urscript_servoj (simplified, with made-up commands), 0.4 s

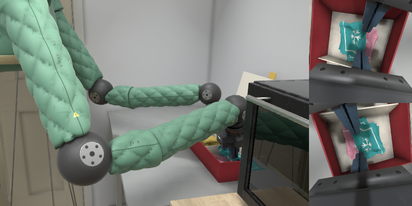R joints 14 30 -20 95 43 -78 -67, 756 -294 71, 26 28 -92, 97 -9 24, 2. L joints 27 -4 -42 77 22 -78 -56, 764 -218 72, 20 -33 -92, -97 9 -24, 2. Torso joints 938. Base. Camera 199 -1071 506, 30 92 -26, 95 -31 1
right: servoj([0.2430, 0.5191, -0.3471, 1.6570, 0.7490, -1.3542, -1.1780])
right: rq_move(250)
left: servoj([0.4737, -0.0654, -0.7308, 1.3433, 0.3811, -1.3535, -0.9698])
left: rq_move(250)
set_torso([0.938])
set_base([0.000, 0.000, 0.0000])

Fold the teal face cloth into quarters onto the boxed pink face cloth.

right: servoj([0.2588, 0.5117, -0.3653, 1.6152, 0.7900, -1.4302, -1.1618])
right: rq_move(248)
left: servoj([0.4745, -0.0762, -0.7192, 1.3026, 0.4297, -1.4153, -0.9689])
left: rq_move(247)
